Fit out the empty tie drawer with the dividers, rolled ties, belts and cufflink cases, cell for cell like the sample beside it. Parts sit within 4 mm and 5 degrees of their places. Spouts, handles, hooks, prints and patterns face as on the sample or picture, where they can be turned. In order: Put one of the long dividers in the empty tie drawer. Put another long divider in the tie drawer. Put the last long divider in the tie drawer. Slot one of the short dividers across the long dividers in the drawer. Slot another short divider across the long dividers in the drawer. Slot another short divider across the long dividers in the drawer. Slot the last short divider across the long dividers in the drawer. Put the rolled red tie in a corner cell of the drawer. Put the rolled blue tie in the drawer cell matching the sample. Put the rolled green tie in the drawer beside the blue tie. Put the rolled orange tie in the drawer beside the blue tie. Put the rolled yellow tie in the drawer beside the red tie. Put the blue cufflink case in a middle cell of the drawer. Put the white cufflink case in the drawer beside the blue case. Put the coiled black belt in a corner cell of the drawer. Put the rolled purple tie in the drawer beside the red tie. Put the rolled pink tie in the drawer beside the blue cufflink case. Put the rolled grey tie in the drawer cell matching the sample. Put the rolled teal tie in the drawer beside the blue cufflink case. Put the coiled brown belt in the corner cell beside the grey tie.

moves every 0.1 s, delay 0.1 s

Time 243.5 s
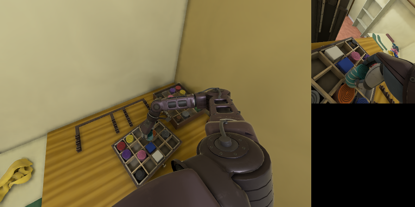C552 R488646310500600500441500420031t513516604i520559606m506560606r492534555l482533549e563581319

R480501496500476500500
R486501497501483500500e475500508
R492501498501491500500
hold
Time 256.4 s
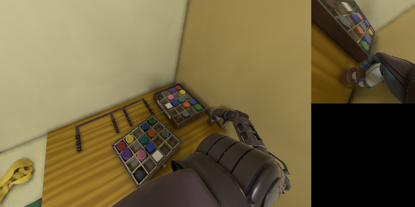C552 R603657346518598508463499593024t513521604i520557605m505558605r492534548l482534543e590602258

R484468493500528501500
R485470493500529500500
R488475495500525499500
R491482496500518499500m499492497r500501499
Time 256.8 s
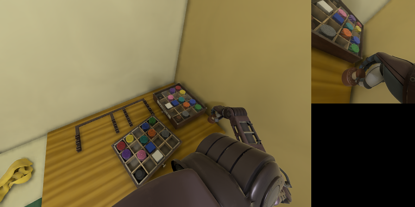C552 R597644343519598501496499600024t513521604i520557605m506558605r491535547l482535543e587605252

R494489498500511500500
R496496499500505500500
hold
hold
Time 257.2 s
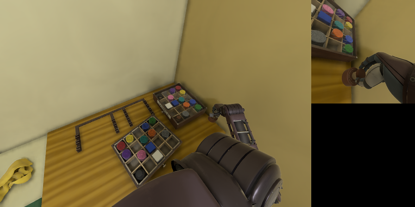C552 R595638341519598498514499599024t513521604i520557605m505558605r491536547l482535542e584608252

hold
R499500500 B500501501
B497506506
B493515516
B487526529
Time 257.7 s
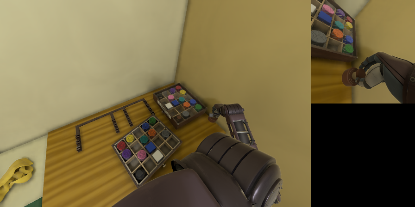C552 R595639341519598498514499599024t513521604i520557605m505558605r491536547l482535542e583608252

B482537540
B478545549
B474552556
B471557562
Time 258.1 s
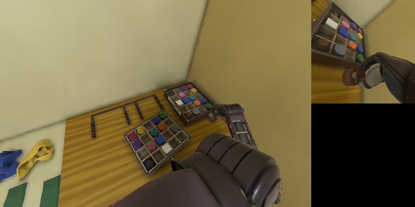C552 R595638341519598498514499599024t513521604i520557605m505558605r491536547l482535542e583608252

B469559565
B470558564
B470557563
B473553559
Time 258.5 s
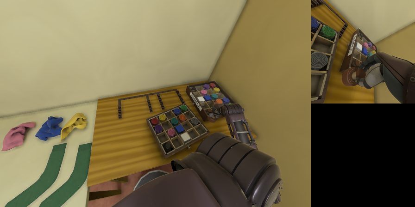C552 R595638341519598498514499599024t513521604i520557605m505558605r491536547l482535542e584608252

R500501501 B475548553
B480540544
B485530533
B491520522
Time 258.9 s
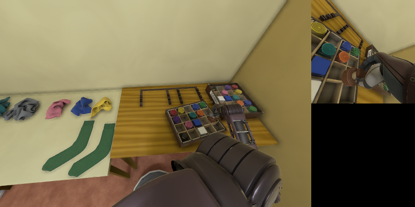C551 R596638342520598498514499599024t513521604i520557605m505558605r491536547l482535542e585608253

B496509510
hold
hold
hold
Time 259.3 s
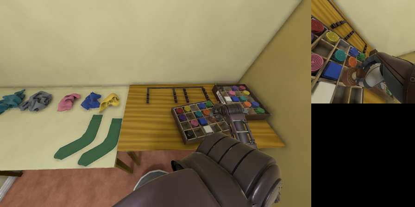C551 R596638342519598498514499599024t513521604i520557605m505558605r491536547l482535542e584608253

hold
hold
hold
hold
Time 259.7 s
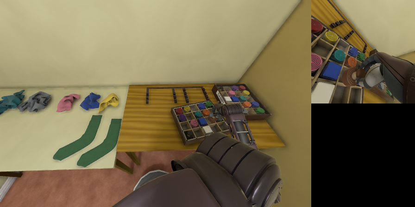C552 R595638341519598498514499599024t513521604i520557605m505558605r491536547l482535542e584608253

hold
hold
hold
R503500498500502500500
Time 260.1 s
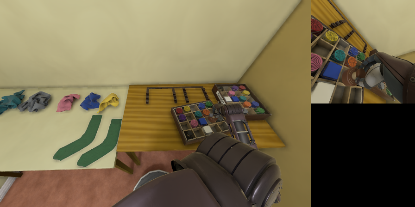C552 R595639341519598498514499599024t513521604i520557605m505558605r491536547l482535542e584608252

R510501497500505501500
R519502495500510501500
R526502493500514501500
R534502491500518501500
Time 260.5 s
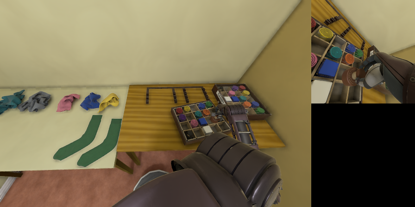C552 R601639340518598497523499597024t513521604i520557605m505558605r491536547l482535542e584608252

R538503489500520502500
R537504490500519502500i498489497m501493498
R530506492500516501500
R519509495500510500500
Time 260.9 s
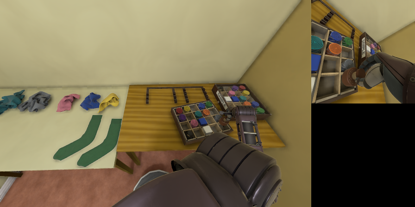C552 R615640336513599493546500589024t513521604i520557605m505558605r491536547l482535542e583608253

R509510497500506499500
R502507499
hold
hold
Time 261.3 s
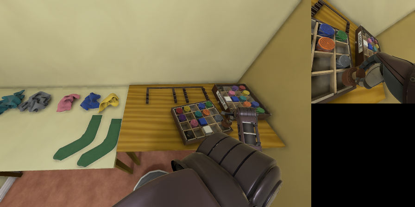C552 R619643335513599492553500585024t513521604i520557605m506558605r491536547l482535542e582609254

hold
hold
R498507500
R498514500500500499500
R498524500
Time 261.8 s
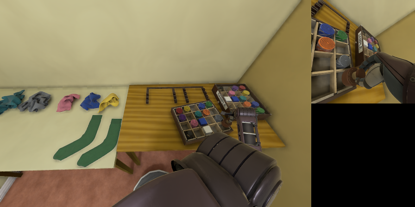C552 R619644335513599492553500585024t513521604i520557605m506558605r491536547l482535542e582609254

R498530500
R498532500
R499529500
R499522499
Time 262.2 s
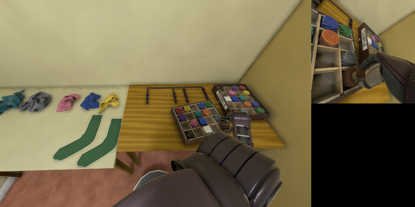C552 R619654335514599491553500585024t513521604i520557605m506558605r491536547l482535542e579612254

R499515499t501513497i499492498m499494498
R499508500t500504499i500497499m500498499
R499504501t500499500i500501500m500501500
R499502500t500497500i500503500m501504500
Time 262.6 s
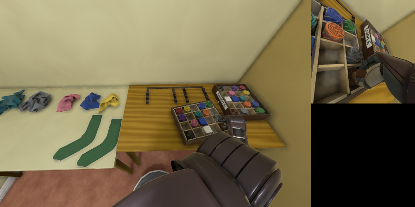C552 R619661335514599492553500585025t513521604i520557605m505558605r491536547l482535542e577613255

Rt500496500i500505500m500506500
Rt500495500i500507500m500506500r500500503l500499503
Ri500504500m499503500r500499503
Rr500498506l501498505
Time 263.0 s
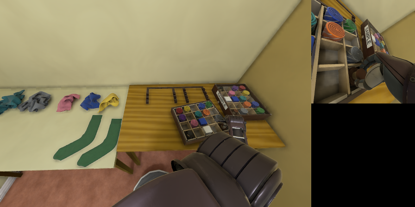C552 R619661335514599492553500585035t513516604i520563605m506564605r491536547l482535543e577613255

R499497500r500500504l500499502
R499491500r500500503l501498503
R498481501500499500500r500500502l501499502
R497471503500498500500
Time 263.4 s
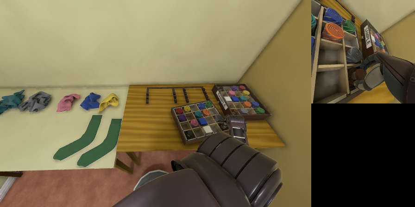C552 R619660335514599492553500585038t513514604i520564605m505565605r491535553l482533547e577613255

R491463510500493502500t500488500i500512500m500512500r500500502l500500501
R484460519501487505500t500482500i500518500m500518500
R476460528501481507500t500484500i500516500r500500501
R471460533502477508500l500501501
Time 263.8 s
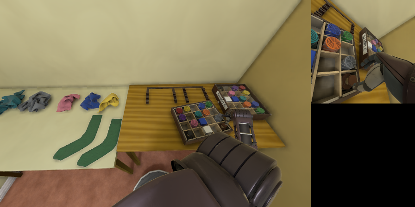C552 R616646338512599493545501589059t513504605i520575606m505575605r492534555l482532549e582609255

R472464533502477507500e523475522
R475468529503479506500e524471520
R480476523502484505500e518476517
R485483516502489504500
